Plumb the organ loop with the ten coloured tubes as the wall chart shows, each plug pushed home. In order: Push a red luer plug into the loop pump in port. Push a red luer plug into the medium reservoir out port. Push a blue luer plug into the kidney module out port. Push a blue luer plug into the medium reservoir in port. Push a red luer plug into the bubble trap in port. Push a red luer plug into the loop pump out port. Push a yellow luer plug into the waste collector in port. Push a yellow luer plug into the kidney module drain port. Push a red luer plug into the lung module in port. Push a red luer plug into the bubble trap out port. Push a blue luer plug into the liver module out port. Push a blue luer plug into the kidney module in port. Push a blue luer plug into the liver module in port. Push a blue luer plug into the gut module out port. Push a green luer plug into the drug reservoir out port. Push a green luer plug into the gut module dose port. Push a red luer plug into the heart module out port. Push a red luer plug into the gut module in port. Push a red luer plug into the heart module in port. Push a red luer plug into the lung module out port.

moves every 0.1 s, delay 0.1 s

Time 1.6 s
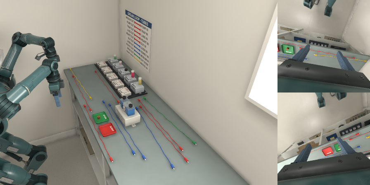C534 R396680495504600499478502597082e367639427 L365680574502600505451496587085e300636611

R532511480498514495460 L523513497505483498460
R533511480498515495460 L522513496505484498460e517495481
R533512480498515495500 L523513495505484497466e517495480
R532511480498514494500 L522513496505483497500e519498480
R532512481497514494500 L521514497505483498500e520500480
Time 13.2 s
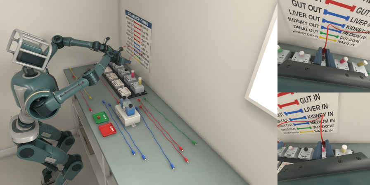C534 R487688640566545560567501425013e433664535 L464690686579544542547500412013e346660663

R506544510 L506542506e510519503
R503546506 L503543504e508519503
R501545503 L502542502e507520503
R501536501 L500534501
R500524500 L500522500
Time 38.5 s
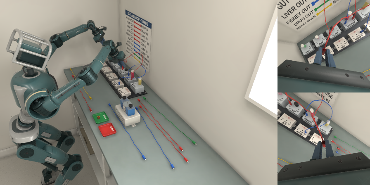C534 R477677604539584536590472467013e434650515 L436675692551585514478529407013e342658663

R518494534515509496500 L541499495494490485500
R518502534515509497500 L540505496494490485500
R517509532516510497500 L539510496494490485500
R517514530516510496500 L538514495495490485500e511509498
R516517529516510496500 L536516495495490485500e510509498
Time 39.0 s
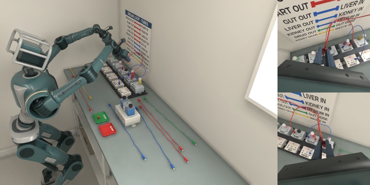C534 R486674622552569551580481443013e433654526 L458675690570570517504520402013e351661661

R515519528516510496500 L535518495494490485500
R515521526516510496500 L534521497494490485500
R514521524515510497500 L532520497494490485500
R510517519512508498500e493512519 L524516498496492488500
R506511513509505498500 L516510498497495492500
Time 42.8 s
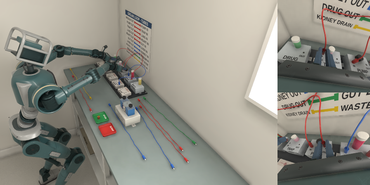C534 R475719675559544568575501434013e429679566 L452719719579544543548500412013e339682671

R500507499 L500508500
R501507499 L500508500
R501505500 L500505500
R500504500 L500503500
R499503500 L500502500
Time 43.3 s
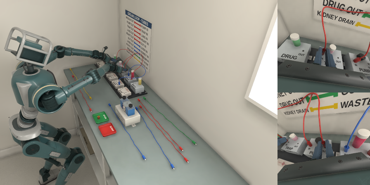C534 R475722675559544568575502434013e429680566 L452722719578545542548500412013e340683671

R500502500 L500502500
R500503500 L500503500499500501500
R499508500498500501500 L499509500498500502500
R499514500497500503500 L499516501498500504500
R499520500496500504500 L498522501498500506500
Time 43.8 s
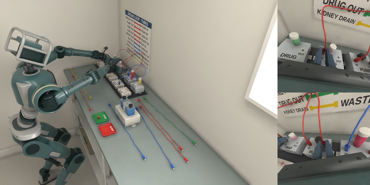C534 R475723675559544567575501434013e429682567 L452723719578546542547499412013e340684670

R498526500495500504500 L498529501497500507500
R498529500494500505500 L498533501497499508500
R498531501494500505500 L497534501497499508500
R497530500494500505500 L497535501
R498529500 L497533501
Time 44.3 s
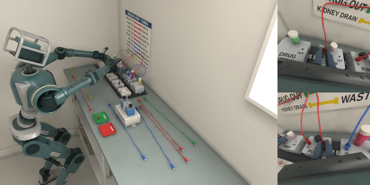C534 R475725675558546567575501434013e427684568 L452724719577548541547500412013e343686669

R498520500497500503500e500499500 L498523501498500505500e501499501
R499510500499500501500 L498512501499500502500
R499503500500500500500 L499504500500500500500
R500498500501500499500 L499499500501500499500
R500497500501500499500 L500497500
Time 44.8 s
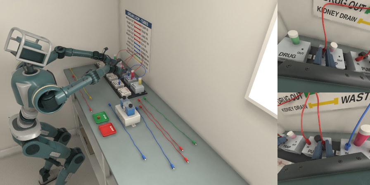C534 R475725675559545567575501434013e428682567 L452724719578546541547500412013e341684670

hold
hold
R500497500501500499510 L499497500500500499510
R500497500501500499508 L499497500500500499508
hold
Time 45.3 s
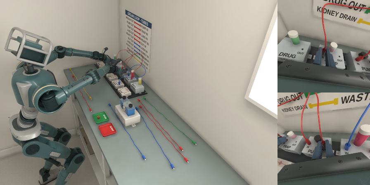C534 R475724675559544567575501434016e428681567 L452724719578546541547500412013e340683670

L500502500
R498502499 L499501499
R493496492 L490495494
R487490485499500501500 L480488490
R484485482495497501500 L478485489502504505500
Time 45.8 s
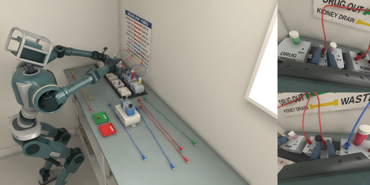C534 R474723674559544568575501434021e430679565 L450723718579546542547500412021e338682671

R484484482490495502507e505471484 L481485491504509510507
R486483483487494503500e501470486 L483485493505511513500e488476499
R486483484486493503500e500475488 L484484494505511513500
R486483484486493502500 L484484495505512513500
R486484483486493503500 L484485495505512513500
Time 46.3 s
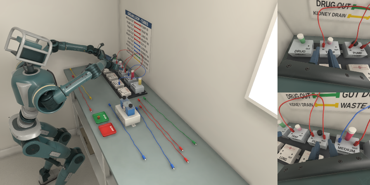C534 R465714664551557564581493441028e432664557 L440714713575556534533513406028e327671673

R485484482486492503500 L483485497505512513500
R485486481486492503500 L482486498505512513500
R485488480486493503500 L480487499505511513500
R483489480486493503500 L478488499505511513500
R483490479486492502500 L478489499505512513500
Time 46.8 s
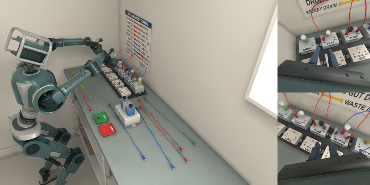C534 R457706654540575553589483457028e433657551 L430706711566572523506526404028e323668674

R483491478486492502500 L477491500505512513500
R483493477486493503500 L476493501505511513500
R483494476486494503500 L476493501504511513500
R483495476486493503500 L475494502504511513500
R482496476486493503500 L475495502505511513500
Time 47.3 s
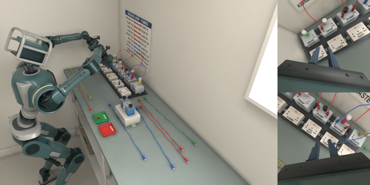C534 R447701642530588536594478475028e432652547 L417701711551584517478532408028e320664673

R482497475486493503500 L474497502505511513500
R482497475486493502500 L474498502505512513500
R483498476486493502500 L474498503505512513500
R483499476486493503500e494493500 L474499503505511513500
R482499475486493503500 L474499503505511513500e495492497
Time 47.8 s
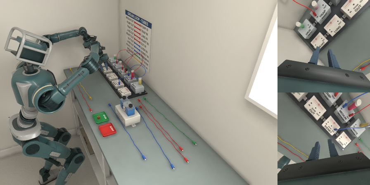C534 R437699628522596515598479494028e431649545 L402699712533593516450531419028e317662673

R482499474485493503500 L473500503505511513500
R482500475486493503500 L473500503505511513500
R483501475486493502500 L473502504505511513500
R483501475486493502500 L474502504505511513500
R483501475486493503500 L474502504505511513500
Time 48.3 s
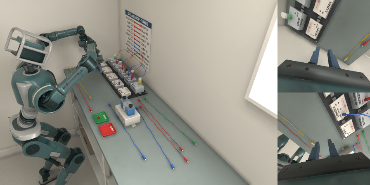C534 R428699614517598491598484513028e429646544 L387699713513597520428523435028e313659672

R483502475486493503500 L474503504504511513500
R483502475486493503500 L474503504504512513500
R483503475486493503500e493493502 L474503504505512513500
R484503476486493503500e489489502 L475503504505511513500
R487502481489494502500e490490502 L481504503504508510500
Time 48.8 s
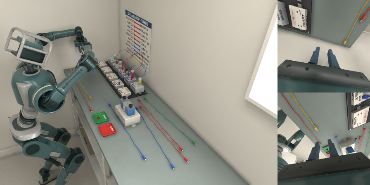C534 R418701600515594468595495530028e428644545 L373701715495596528411508455028e307658672

R492502487493496501500e493493501 L487503503503505507500
R496501494496499501500 L494501502501503504500
L498500500500501501500
R500500500500500500500
hold
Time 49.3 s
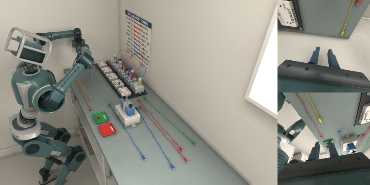C534 R414701594515589458593501535028e424641545 L367702717487593533407500463028e304658672

hold
B500499501
B499495509
B496487522
B494479536
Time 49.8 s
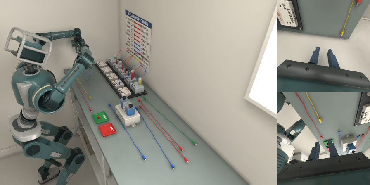C534 R414701594516589458593501537028e425641545 L366702716486593533407500462028e304658671

R500500499 L500499499 B493475544
B494475544
B495479537
B497486524
hold
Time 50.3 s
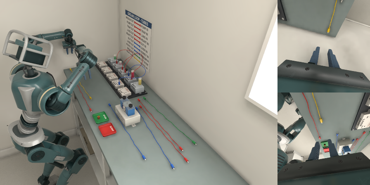C534 R412701594522589461587501550028e430641548 L346702708482593531414500449028e291658655

hold
hold
hold
hold
hold
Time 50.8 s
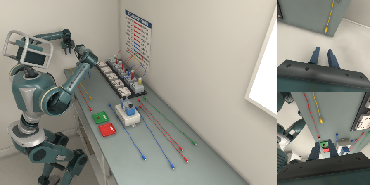C534 R412701595522589461586501551028e430641548 L344702707481593530415500448028e290658653

R501511499 L502511499
R502523498 L504522498
R502534499 L504533499
R501540500 L502540499
R501543500 L501543499e496522507
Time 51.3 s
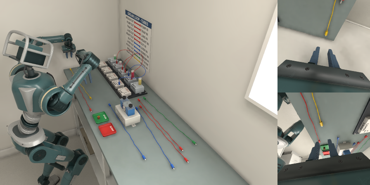C534 R413713594522589461586501551028e433645550 L345713707481593530415500448028e290661654

R500541500 L501541500
R500532499e501511509 L500533500
R500522499 L500522499
R499511500 L500511499
L500503500
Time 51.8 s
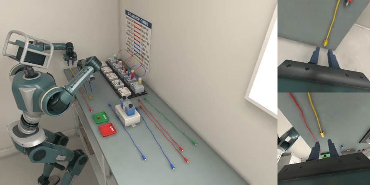C534 R413730594522589461586501551028e434652555 L346730707481593531415500448028e290669657

R500500500
hold
R501502500 L500501500
R500511499500501499500 L498511498500501500500
R499520497 L496520497
R499521498 L497522498
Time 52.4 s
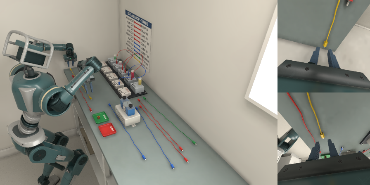C534 R413732594523589461586500550028e435653556 L345732706481593531414500448028e289670657

R500518500 L499518499
R500515500 L500515499e499510502
R500512500 L500512500e498511502
R500507500 L500507500
hold
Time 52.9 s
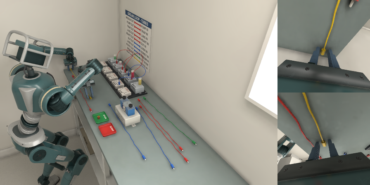C534 R413742593523589461586500550028e435658558 L345741706481593531414500448027e288675658

R500502500500500500472 L500503500500500500473
hold
hold
hold
hold
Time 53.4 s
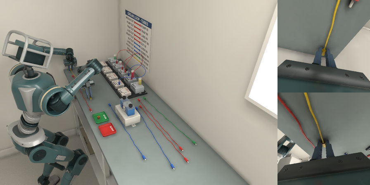C534 R412742593523589461586500550013e435658559 L344741706481593531414500448013e288676658

hold
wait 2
R502491501502501499500 L501489501499499498500
R502478502505503499500 L502475500498497495500
R502465503509506498500 L506459496498494491500
R504460503512508497500 L511452493497491488500
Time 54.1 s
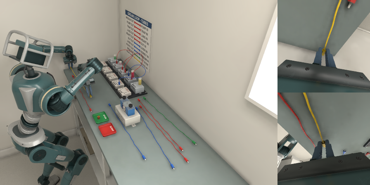C534 R413735594523591465588496547013e436655556 L345734705485595529416504446013e287674658

R507458505514509497500e501472472 L517451490496490487500
R510459506514510497500e500474472 L521453488496490486500
R513460508514510497500e501479473 L526456484496490486500
R516461509513510497500e501483474 L530459482496491486500
R519462510513510497500 L535463480496491486500
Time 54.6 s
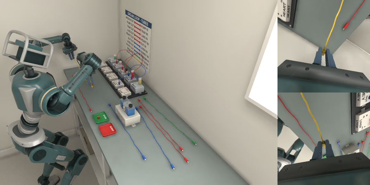C534 R418713597524596486594481528013e437641541 L356708698506597522431520431013e286668656

R522463510514509497500 L537466478495490486500
R525465511514509496500 L539469477496490487500e515486497
R528468512514510496500 L541472476496491486500e515486497
R531470514514510496500 L543476474496491486500
R532472514514509497500 L544480474496490486500
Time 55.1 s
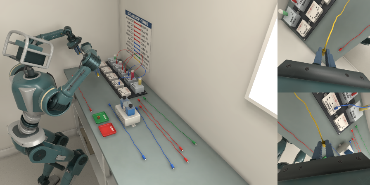C534 R431693603529596506596471503013e438636529 L378691686528594517451529418013e293660654

R535475515514509497500 L545483473496490486500
R537478515514510496500 L546485473496491486500
R538482516514510496500e502501493 L546488473496491486500e519492496
R539485516514509497500e503502495 L546491473496490486500
R540489516514509497500 L546494473496490486500
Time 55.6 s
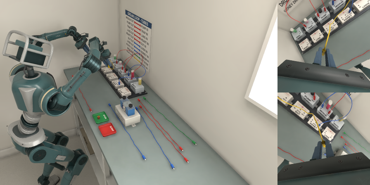C534 R451681612537590525592468478013e440636524 L403682671548586518476533409013e304656653

R542493516514510496500 L547497472496491486500
R542499517514510496500 L547501473496491485500
R541503516514509496500 L546504473496490485500
R540510515514509496500 L545509473495490486500
R539515514515510497500 L544513474495490486500e529497490
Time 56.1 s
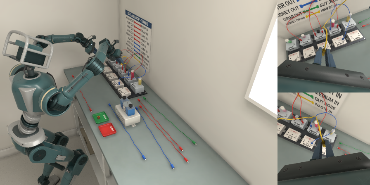C534 R474679621548578540584472453013e444640524 L429683656566571523502529404013e317654650

R535521514515510497500e514518503 L542518476496490486500
R531526512514509496500e515521504 L540522477496490486500
R526532510514509496500e516525503 L536529480496490486500
R523535508514510497500e515527503 L533534482496490486500
R518537507514509497500e515529504 L527538485496490486500
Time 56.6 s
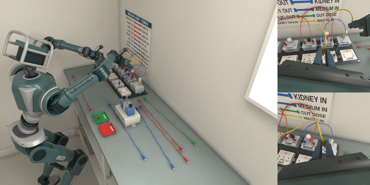C534 R492693627561563549572483432013e451650526 L451695644578554532526518405013e334655645

R513538505514509496500e513529505 L522543488496490486500
R509539503515510496500 L516546492496491486500
R506538502514510497500 L510545496496491486500
R504532501510507498500 L504536499497493490500
R502522500505503499500 L502525499499496494500
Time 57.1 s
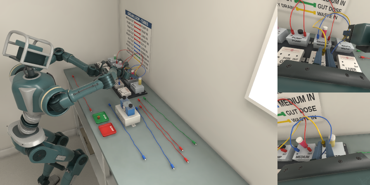C534 R498714629573547551558499418013e457666529 L461719640583537542545502411013e348676645

R500511500502501499500 L500512500
L499504500
hold
L500500500
hold
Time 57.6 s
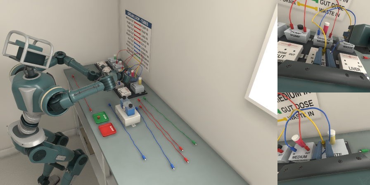C534 R498719630574544551556501417013e458670531 L461723639583534544547500412013e350684645

hold
R500503502500500501500 L502503503499500500500
R501507504500500502500 L504505505
R501508503 L503506504
R500505501 L501505501
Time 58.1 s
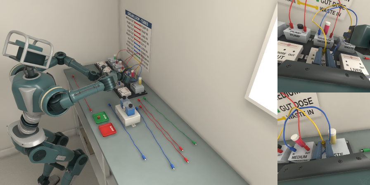C534 R499721631573545551556502417013e458671532 L462725641583534544547499412013e350685645

R500504500 L500504500
R500504500e499498502 L500503500e502498499
R500503500 L500503500500500501500
R500501500 L500502500
R500503499
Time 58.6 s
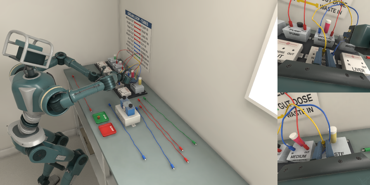C534 R498722631573545551556502417013e458671533 L462727641583535544547500412013e351685644

R500504499 L501503501
R500509499498500502500 L500508501499500502500
R501515499497500504500 L500514500498500503500
R500521498496500505500 L500519500497500505500
R500527498495500506500 L500525500496500506500
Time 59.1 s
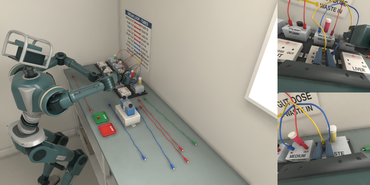C534 R499724631573546551556502417013e458672533 L462728641583535544547499412013e351686644

R500531498494500506500 L499530500496500507500
R500531497494500506500 L499533500496500508500
R500532497 L499532500
R501530497 L499528500
R500521498497501504500 L499519500498500504500
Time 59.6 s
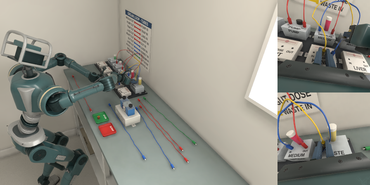C534 R498725631572547550557501418013e458674534 L462729641582537543547499412013e351687644

R500511499499500501500 L500510500499500501500e498498501
R500504500500500500500 L500504500500500500500
R500499500501500499500e499495500 L501499500501500500500
R500498500e499495501 L501498501
L501498501500500499500
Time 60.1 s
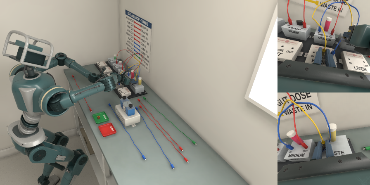C534 R498725631573545551556501417013e458673533 L462729641583535544547500412013e351687644

hold
hold
R500498500500500500510 L501498500500500499510
R500498500500500500508 L501498501500500499508
hold
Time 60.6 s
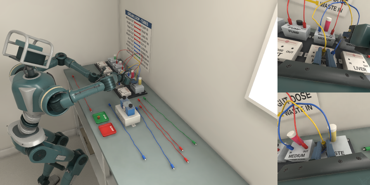C534 R498724631573546551556502417022e458672533 L462729641583535544547499412019e351686644

hold
R499500499 L498500499
R491495494 L488496494
R482489488 L479491489501500501500
R477483485495496501500 L475485488502504506500
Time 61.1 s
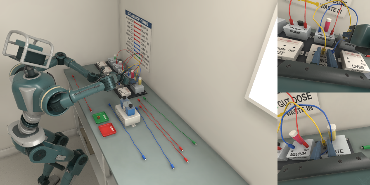C534 R496723629573546551556501417021e458671532 L459727639583534544547499412021e349686645

R478480485489492503507 L475481490504508511507e482466507
R479479486486491503500 L475479494504510513500e478458505
R480479485486491503500 L476479498504510514500e476459503
R480481484486490504500 L475479503504510514500
R479482483485490504500 L474481506505511514500
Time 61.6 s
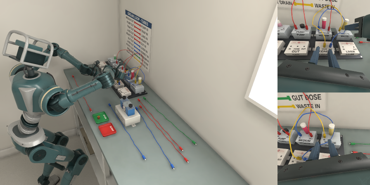C534 R484711620563559550568488428028e457660522 L445717636580549534531514406028e339669649

R478484482485490504500e493481486 L472484508505511515500
R477486480486491504500e493484486 L471486510504510515500
R476490478486491504500e495488486 L470488511504510514500
R476492478486490504500e496491488 L469491511504510514500
R475493478486490504500 L469492513505510514500
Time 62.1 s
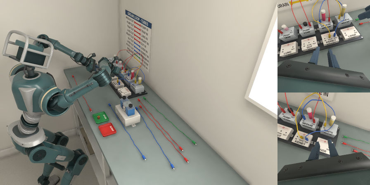C534 R471704609550576542581476447028e454652513 L429708640570568524506527404028e323652648

R475495477485491504500 L468494513505510515500
R475497477485491503500 L467496513504511515500
R474499476486490504500 L467497514504511515500
R475500476486490504500 L468499515505510514500
R475501475486491504500e496494495 L468499515505510514500
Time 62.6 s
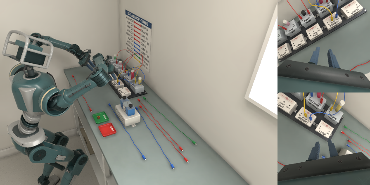C534 R457702596537588528591471471028e453648508 L411706647553583518479533408028e310650649

R475503475486491504500e495493497 L467501516505511515500
R475505475485490504500 L467502517504511515500
R475506475485490503500 L467504517504510514500
R475507476486491503500 L467505517505510514500
R476509476486491504500 L467507516505510515500e490499499
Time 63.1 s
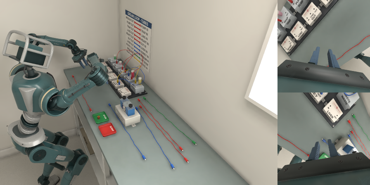C534 R443704582529595509596472497028e451646506 L392707656532593516453531417028e301652651

R477511476486490504500 L468508516505510514500e491499499
R477512476486490504500 L469509517505511514500e491502500
R477513476485491504500 L469511517504510514500e493503501
R478515477485491504500 L469513517504510515500
R479517479486490504500 L470514516505510515500
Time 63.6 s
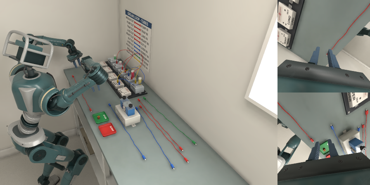C534 R430711569522597487596481521028e450645509 L375712665510597520430521431028e295653651

R481520480486490504500 L472518515505510514500
R483523482486491504500e500503519 L474521514505510514500e497513506
R487526485486491504500e500505523 L479525511504510514500e502514507
R490527488487491503500 L484527509504510513500e506514507
R495525492490494502500 L491525505503507510500e507515507
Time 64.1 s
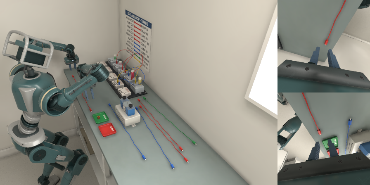C534 R421723559520592466591496542028e451647518 L361723673488595529415505448028e293658653

R498519497495497502500 L496520502502504505500e506511505
R500510500498498501500 L500511500501502502500e503506503
R500503500
L500500500
hold
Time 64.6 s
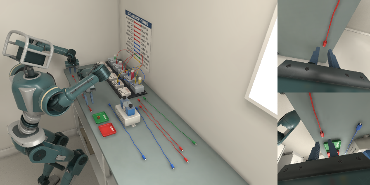C534 R420730558521589460588501547028e451650526 L359730673483593532412500453028e296663656

R500502500501501500500 L500502500
R499512499 L499511500
R498522498501502500500 L498520500
R498523498 L498522500500501499500
R499519499 L499519500
R500515500 L500514500
